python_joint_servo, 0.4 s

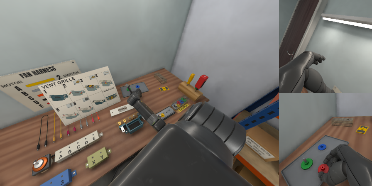R joints 7 13 0 94 -32 -64 115, 515 -401 19, 71 -2 -71, -3 -100 0, 15, tips 15 26 124, 15 67 126, 7 44 74, -10 40 66, -21 39 59. L joints 65 35 -4 138 19 -110 90, 434 288 590, 89 -36 -28, -44 -84 -33, 96, tips 15 12 123, 21 -106 124, 4 -106 125, -13 -107 122, -28 -104 102. Torso joints 349. Base. Head -42 47. Camera 54 -53 640, 50 -46 -74, -68 -74 1
right.servo_j([0.121, 0.220, -0.006, 1.632, -0.550, -1.124, 2.011])
right.gripper.move(0.015)
right.move_thumb(0.015, 0.026, 0.124)
right.move_index(0.015, 0.067, 0.126)
right.move_middle(0.007, 0.044, 0.074)
right.move_ring(-0.010, 0.040, 0.066)
right.move_little(-0.021, 0.039, 0.059)
left.servo_j([1.129, 0.614, -0.073, 2.402, 0.333, -1.919, 1.578])
left.gripper.move(0.096)
left.move_thumb(0.015, 0.012, 0.123)
left.move_index(0.021, -0.106, 0.124)
left.move_middle(0.004, -0.106, 0.125)
left.move_ring(-0.013, -0.107, 0.122)
left.move_little(-0.028, -0.104, 0.102)
torso.move(0.349)
base.move(0.000, 0.000, 0.000)
head.move(-0.741, 0.820)

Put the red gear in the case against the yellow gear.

right.servo_j([0.122, 0.219, -0.007, 1.629, -0.551, -1.123, 2.012])
right.gripper.move(0.006)
right.move_thumb(0.015, 0.032, 0.124)
right.move_index(0.015, 0.061, 0.126)
right.move_little(-0.021, 0.039, 0.060)
head.move(-0.740, 0.819)
